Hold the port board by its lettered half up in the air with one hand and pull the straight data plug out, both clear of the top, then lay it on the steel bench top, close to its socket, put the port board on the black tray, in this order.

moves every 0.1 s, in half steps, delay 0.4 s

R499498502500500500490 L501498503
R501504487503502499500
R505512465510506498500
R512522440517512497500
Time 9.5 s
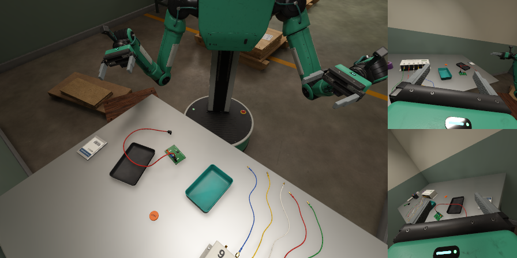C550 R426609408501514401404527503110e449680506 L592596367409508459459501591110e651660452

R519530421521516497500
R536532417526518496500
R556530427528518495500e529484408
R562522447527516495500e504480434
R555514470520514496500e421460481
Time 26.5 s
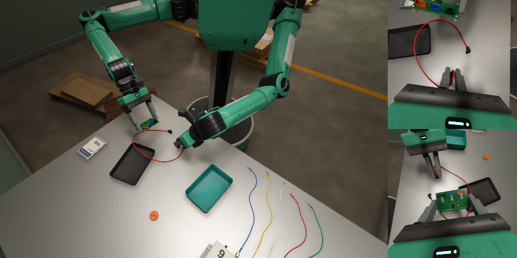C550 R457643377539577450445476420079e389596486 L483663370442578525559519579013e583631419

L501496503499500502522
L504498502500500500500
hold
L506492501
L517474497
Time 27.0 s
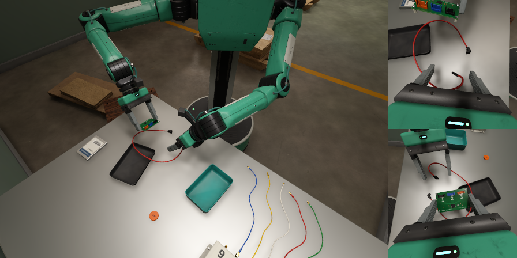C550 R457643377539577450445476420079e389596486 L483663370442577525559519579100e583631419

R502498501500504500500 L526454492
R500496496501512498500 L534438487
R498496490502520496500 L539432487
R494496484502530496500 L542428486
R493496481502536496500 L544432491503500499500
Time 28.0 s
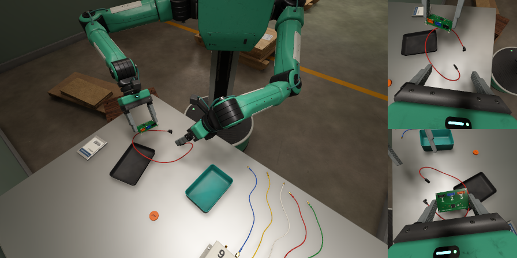C550 R455643373529577442426480436079e389597483 L496642365442578525558518579100e594623413

R492496483502538496500 L537482524511494494500
R492498483503538495500
R492498483503538495500e516504465 L506498505
R492496483503538495500e516500465 L501498503501500498500
R492496483503538495500
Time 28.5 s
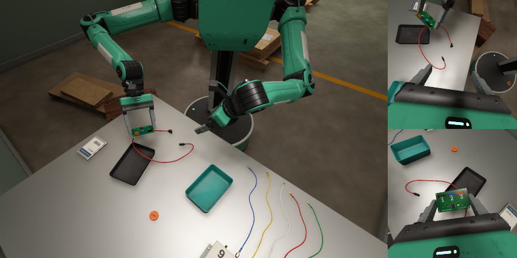C550 R453642367511577437407485465079e392599478 L512631372446578531552502585100e605624412

R491496485502536496500
R491496485502536496500 L504500502
R491496485502538496500
R493496486503538495500
R493496486503538495500
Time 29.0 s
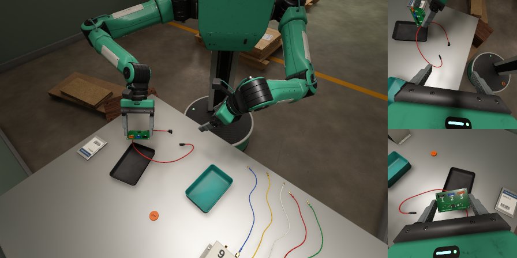C550 R450642362493578438400491500079e396600469 L513630372447579532551500586100e605624412

R493498486502536496500
R495500487502536496500
R494500489503538495500
R492502488503538495500
R492504488502536496500
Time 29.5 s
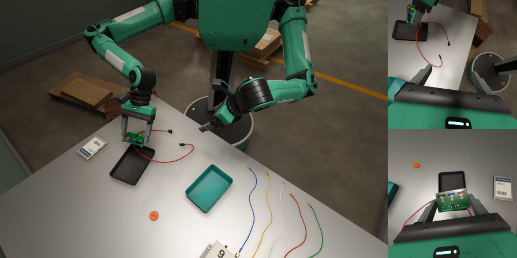C550 R447642358477580445406496534079e402602460 L513631372447579532552500586100e605624412

R495508487502536496500
R497510488503538495500e532502464
R496512489503538495500
R494512489502536496500
R494514489502536496500
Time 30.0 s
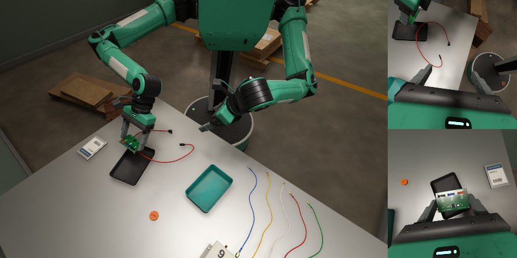C550 R445644354464583458423499564079e409604451 L513631372447579532552500586100e605624412

R496512489503538495500
R496512489503538495500
R496512489502536496500
R499512488502536496500
R498512490500532496500
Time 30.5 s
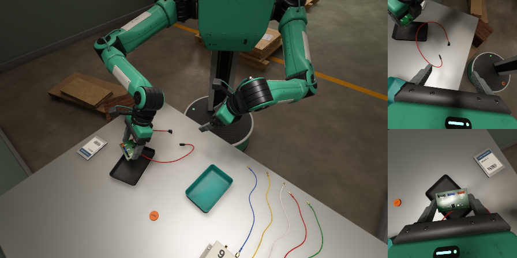C550 R443648350456586474451501587079e417605443 L513631372447579532552500586100e605624412

R499508493500526496500
R499504497501518498500
hold
hold
hold
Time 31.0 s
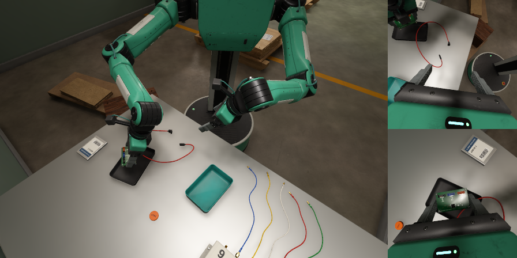C550 R442652347455589491482501598079e426607436 L513631372447579532552500586100e605624412

hold
hold
R502508492500494500500
R501518483500486500500
R500530480500484500500
R501536483498486499500
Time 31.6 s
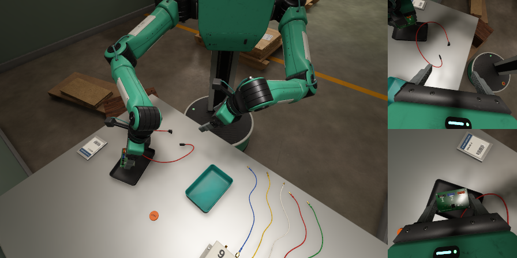C550 R442653346455589494487500599079e427607435 L513631372447579532552500586100e605624412

R502536492498490499500
R500532500
R501516503
hold
hold
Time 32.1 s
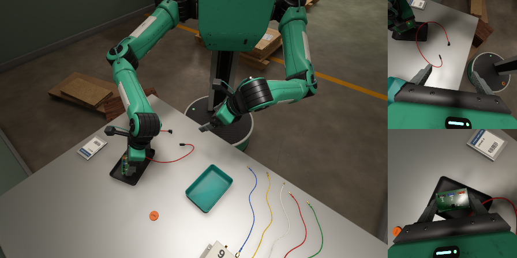C550 R442660342456589489476500597079e429610435 L513631372447579532552500586100e605624412

hold
R501498503
hold
R502502501
R502504501
R501506503
R501506503
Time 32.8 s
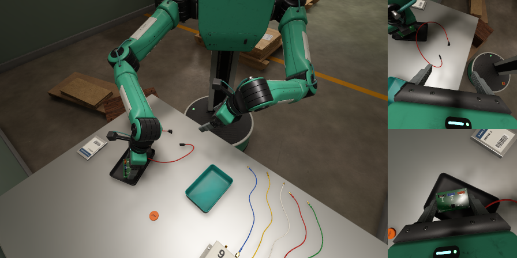C550 R442664342457589488475501597079e429611435 L513631372447579532552500586100e605624412

R501496503
hold
hold
hold
hold
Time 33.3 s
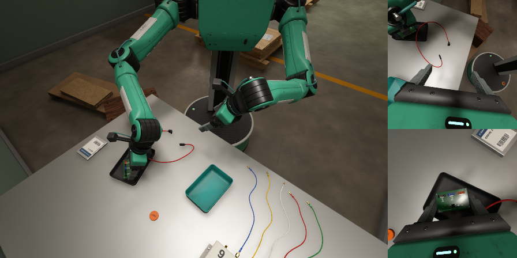C550 R442665342456589488475500597079e429612435 L513630372447579532552500586100e605624412

hold
R503498503500500500511
hold
R502496501
hold
hold
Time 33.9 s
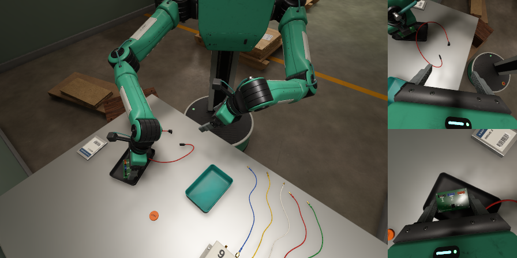C550 R441665342457589488475501597083e429612435 L513631372447579532552500586100e605624412

hold
R503494503
R503478503
R501460503
R503444508
R506436516
R512434536
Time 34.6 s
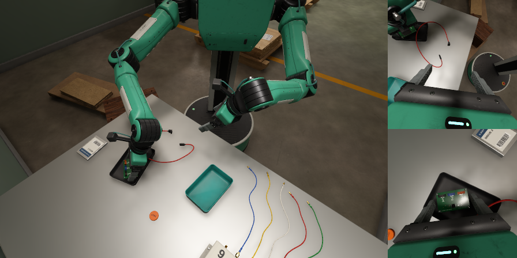C550 R442664342457589488475501597090e429611435 L513631372447579532552500586100e605624412

R515436558
R516438567
R518438572e465476524
R518442570e467458520
R516446565e470446517
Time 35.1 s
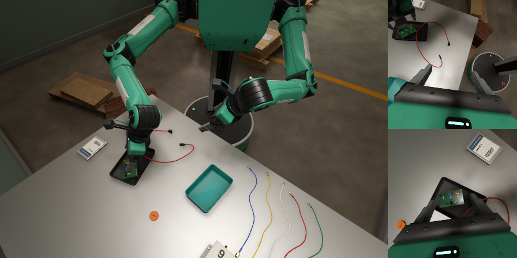C550 R443649347457589488475501597090e422605438 L513631372447579532552500586100e605624412

R514456555e475450517
R509466542e484456510
R507482523e494474504
hold
hold
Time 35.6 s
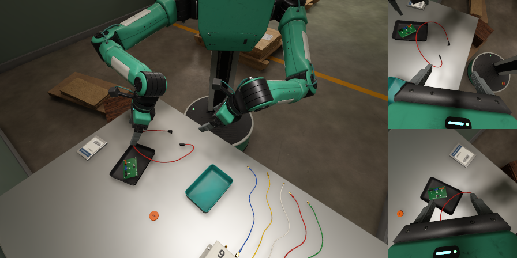C550 R447634365456589487475501597090e412595445 L513631372447579532552500586100e605624412

hold
hold
hold
hold
hold
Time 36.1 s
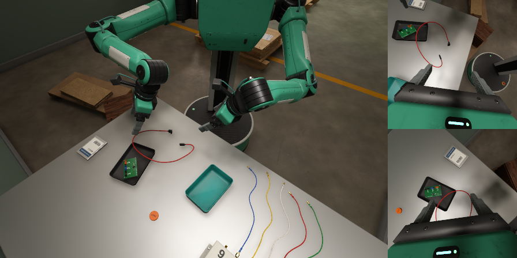C550 R448631368456589488475501597090e411591446 L513631372447579532552500586100e605624412

hold
hold
hold
hold
hold
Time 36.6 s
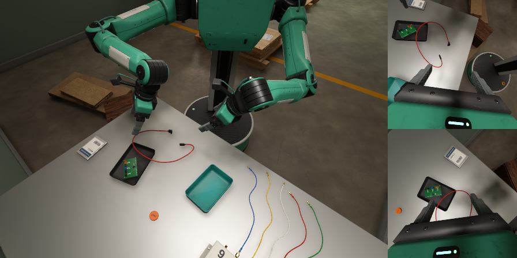C550 R448631369456589488475501597090e411591446 L513631372447579532552500586100e605624412

hold
hold
hold
hold
hold
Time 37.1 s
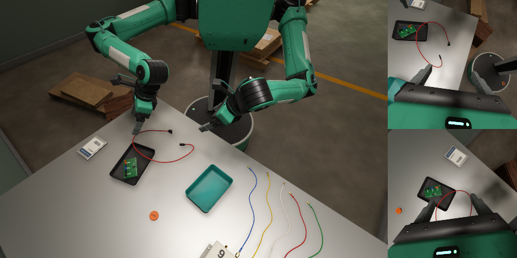C550 R448631369456589488475501597090e411591446 L513631372447579532552500586100e605624412

done
